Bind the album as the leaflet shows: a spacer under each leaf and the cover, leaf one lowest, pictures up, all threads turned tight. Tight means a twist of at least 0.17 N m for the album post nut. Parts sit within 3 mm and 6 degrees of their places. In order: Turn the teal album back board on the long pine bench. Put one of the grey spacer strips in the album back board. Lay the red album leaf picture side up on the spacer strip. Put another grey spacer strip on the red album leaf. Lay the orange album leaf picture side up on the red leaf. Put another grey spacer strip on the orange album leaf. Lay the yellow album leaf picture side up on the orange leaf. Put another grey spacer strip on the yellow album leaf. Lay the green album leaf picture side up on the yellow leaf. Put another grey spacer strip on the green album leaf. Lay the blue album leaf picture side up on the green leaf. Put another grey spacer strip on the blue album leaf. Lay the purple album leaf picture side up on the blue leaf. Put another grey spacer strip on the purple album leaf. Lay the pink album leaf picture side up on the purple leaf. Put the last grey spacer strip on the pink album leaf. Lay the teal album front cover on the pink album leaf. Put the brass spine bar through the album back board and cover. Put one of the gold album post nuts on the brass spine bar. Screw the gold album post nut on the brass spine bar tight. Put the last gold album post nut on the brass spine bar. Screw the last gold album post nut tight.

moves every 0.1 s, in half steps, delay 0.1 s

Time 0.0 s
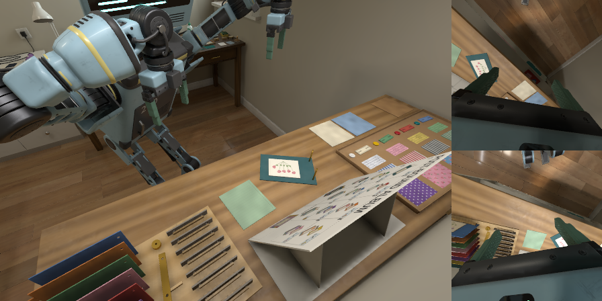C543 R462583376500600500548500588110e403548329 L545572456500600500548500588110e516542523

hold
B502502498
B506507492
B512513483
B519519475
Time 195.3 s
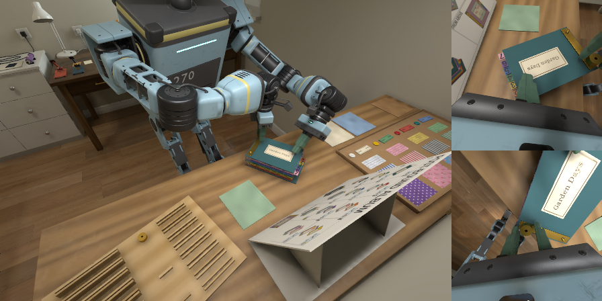C543 R531635409500600500524500403031e469570363 L559635387445572458454516587000e567611483

R500502500500544500500
R501502498500590500500
R501502498498610500500e500504500
R501502498498612500500
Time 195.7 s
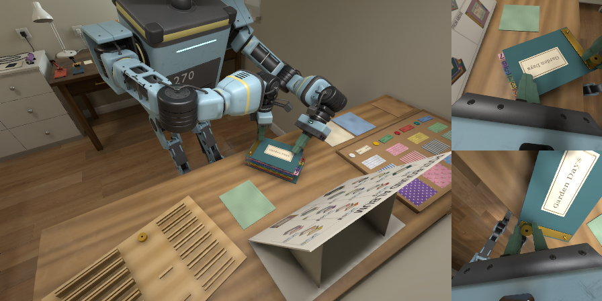C543 R531635410500600500483500402022e469572363 L559635387445572458454516587000e567611483

R501502498500612500500
R501502498498612499500
R501502498498614499500e498506500 L500506500
R501502498500616500500
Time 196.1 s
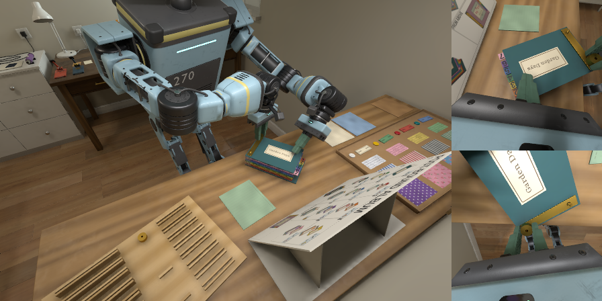C543 R531635410500600500414500449022e469574363 L559635387445572458454516587000e567611483

R501502498498618500500 L500508500
R501502498498618500500
R501502498498618500500e498510500
R501502498498618500500
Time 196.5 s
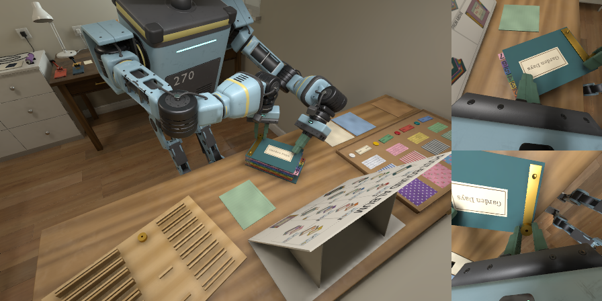C543 R531635410500600500406500535022e469577363 L559635387445572458454516587000e567611483

R501502498498618499500
R501502498498618499500
R501502498498616500500e499512502
R501502498498616500500
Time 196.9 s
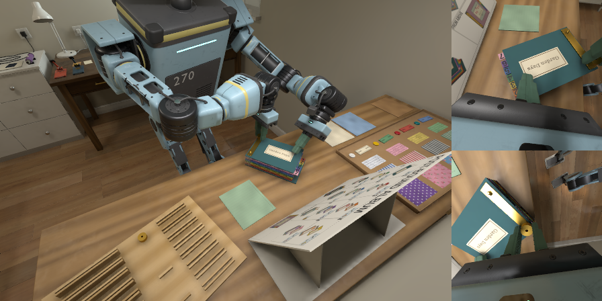C543 R531635410500600500469500595022e468580364 L559635387445572458454516587000e567611483

R501502498498618499500
R501502498498618499500
R501502498498618500500e497516505
R501502498498618500500
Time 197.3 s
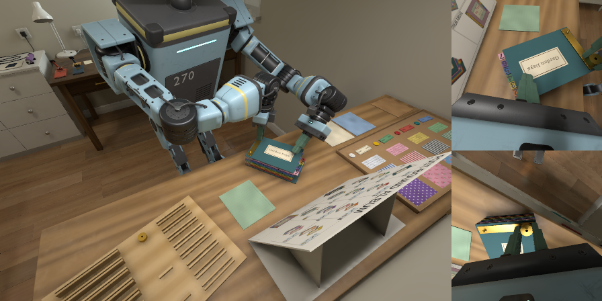C543 R531635410500600500555500584022e468584365 L559635387445572458454516587000e567611483

R501502498498618500500
R501502498498618500500
R501502498498616500500e498520509
R501502498498616500500
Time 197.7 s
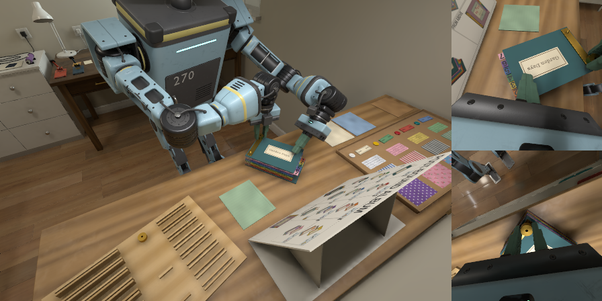C543 R531635410500600501600500509022e467589366 L559635387445572458454516587000e567611483

R501502498498596500500
R501502498498568500500
R501502498498552500500
R501502498498548500500e501506504
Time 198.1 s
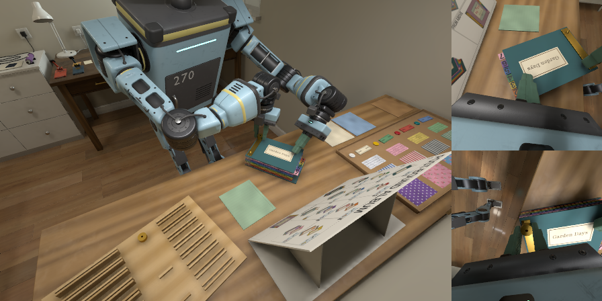C543 R531635409500600501585500447022e466594368 L559635387445572458454517587000e567611483

R502502500498546500500e499534521
R502502500498530500500e497548528
R502502500500512500500
hold
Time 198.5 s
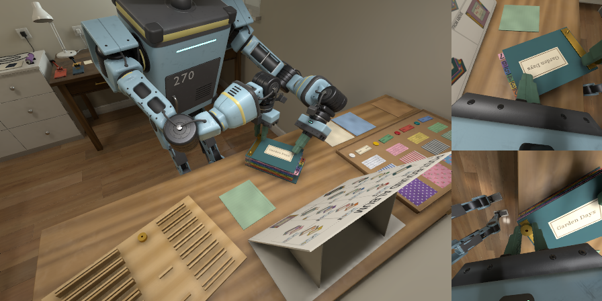C543 R531635409500600500567500426022e466600372 L559635387445572458454517587000e567611483

hold
R502502500500452500510 L498508500
R502502500500406500509
R502502500500388500500e506452474
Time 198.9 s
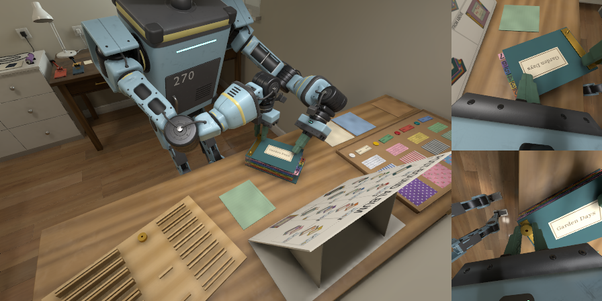C543 R531635409500600500583500444030e466598371 L559635387445572458454517587000e567611483

R500500500500388500500
R500498498500390502500e504460483
R500500500500390502500
R500500500502390501500
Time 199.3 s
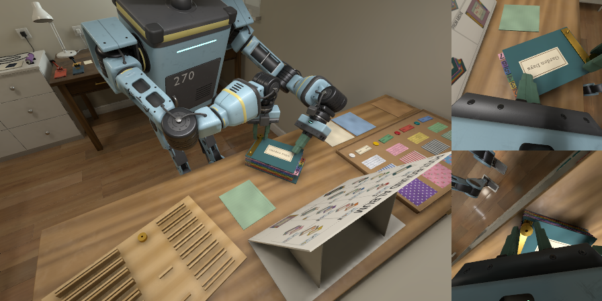C543 R531635409500600499597500525031e467588366 L559635387445572458454516587000e567611483

R498500500502388501500
R500498498500388500500e502474491
R500500500500390500500
R502500500500390500500
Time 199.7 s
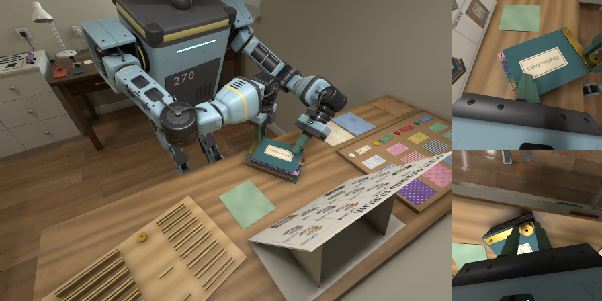C543 R531635409500600499545500589031e468584365 L559635387445572458454516587000e567611483

R500502500500390502500
R502500500500390502500e503478495
R500500500502390501500
R500498500502388500500
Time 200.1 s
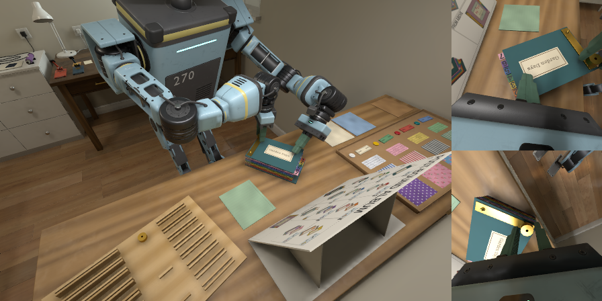C543 R531635409500600500463500593031e468580364 L559635387445572458454516587000e567611483

R500500500500388500500
R500500500500390500500e504482499
R502500500500390500500
R500500498500390500500
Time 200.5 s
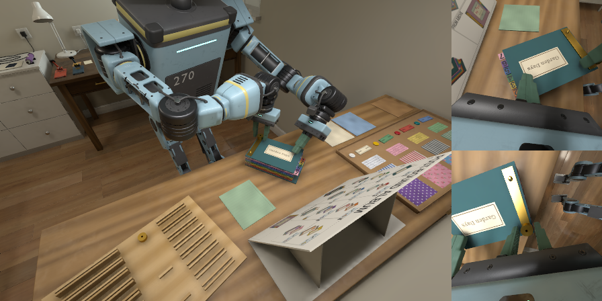C543 R531635409501600500406501534031e469577363 L559635387445572458454516587000e567611483

R500500500500390502500 L500508500
R500500500500388502500e504484499
R500500500500388500500
R500500498500390500500
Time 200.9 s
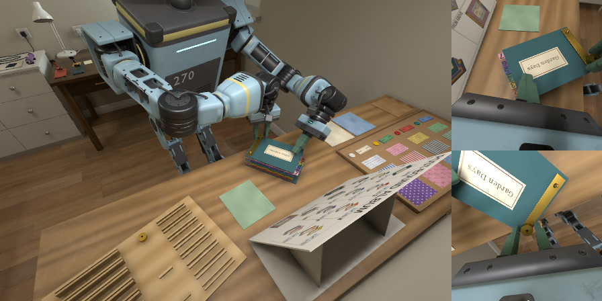C543 R531635409500600500412500452031e469574363 L559635387445572458454516587000e567611483

R501500498502390500500
R502500500502388501500e502486500
R502500500500388502500
R500500500500390500500
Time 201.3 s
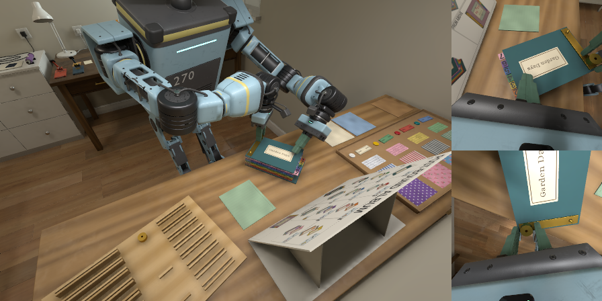C543 R531635409500600500478500402031e470572363 L559635387445572458454516587000e567611483

R500500500500398500500
R500500498500436500500
R502500500500486500469
R502502500500544500500e500498500
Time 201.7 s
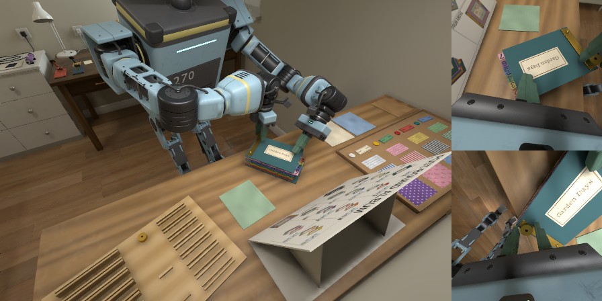C543 R531635409500600499536499407031e469571363 L559635387445572458454516587000e567611483

R500502500500590500500
R500500500500610500500
R500500500500612500500
R501500498500612498500e500504500
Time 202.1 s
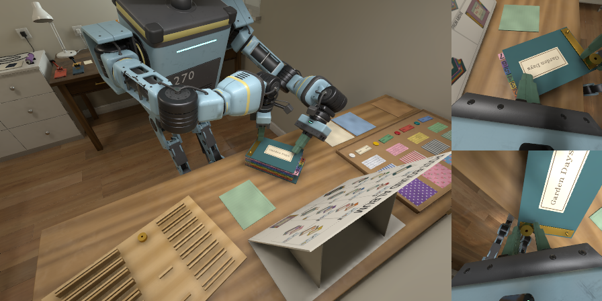C543 R531635409500600500471500404024e469573363 L559635387445572458454516587000e567611483

R501500498500612498500
R501500498498612500500 L500508502
R501500498500614500500
R501500498500618500500
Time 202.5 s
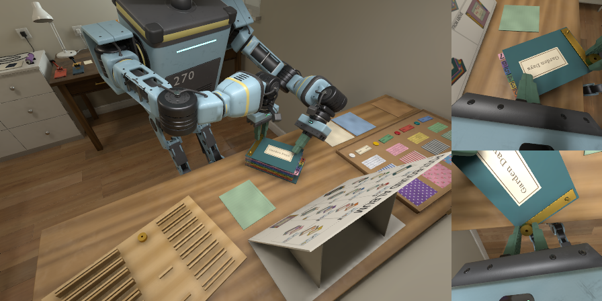C543 R531635409500600500409500459023e469575363 L559635387445572458454517587000e567611483

R501500498498618500500e500508502
R501500498498618500500
R502500500498618500500
R502500500498618499500
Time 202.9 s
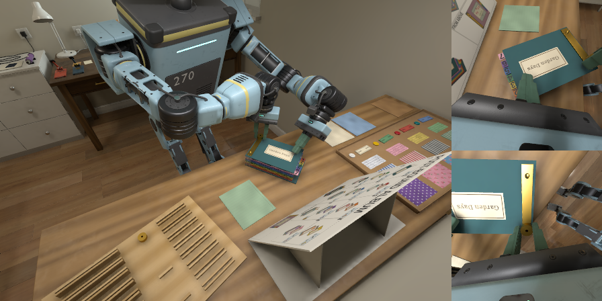C543 R531635409500600500412500547023e469578364 L559635387445572458454517587000e567611483

R502500500500618498500e498512500
R502500500500618498500
R501502498500616500500
R501502498500616500500
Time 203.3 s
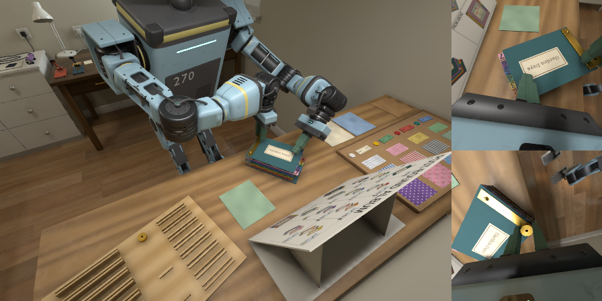C543 R531635409500600500481500598023e468582364 L559635387445572458454517587000e567611483

R501502498498618499500e497516505
R501502498498618499500
R501502498498618500500
R501502498500618500500e498520507
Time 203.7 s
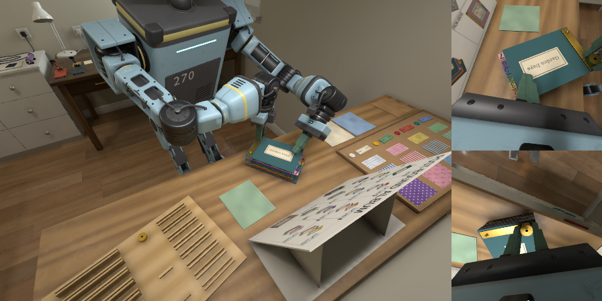C543 R531635409500600500565500576023e467586365 L559635387445572458454517587000e567611483

R501502498500618500500
R501502498498618500500
R501502498498618499500
R502502500498616499500e499524511
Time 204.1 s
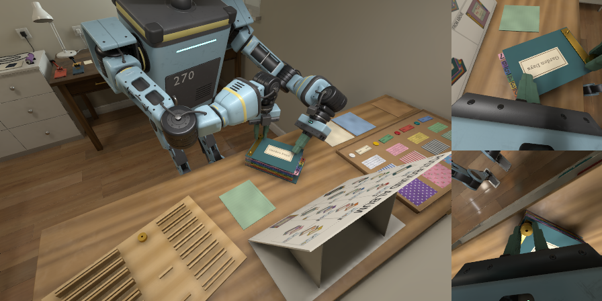C543 R531635409500600500600500497023e467592368 L559635387445572458454517587000e567611483

R502502500500616500500
R502502500500582500500
R502502500500534500500
hold
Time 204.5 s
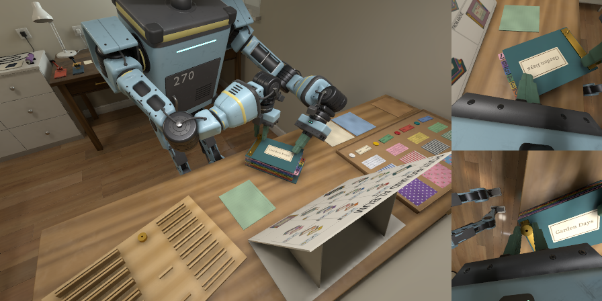C543 R531635409500600500575500433023e467596370 L559635387445572458454517587000e567611483

hold
R502502500500452500510
R501502498500406500508e502472485
R500502498500390500500
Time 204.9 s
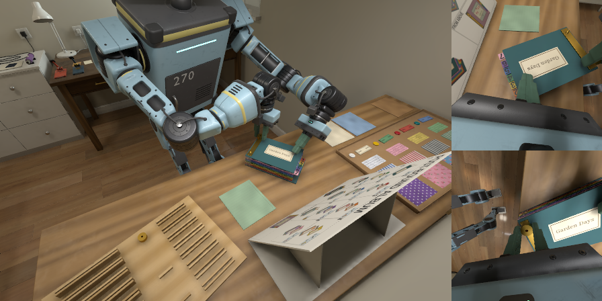C543 R531635409500600500588500452032e467593368 L559635387445572458454517587000e567611483

R500500500500390500500
R500500502502390501500
R500498500502390501500e504472491
R502498500500392500500
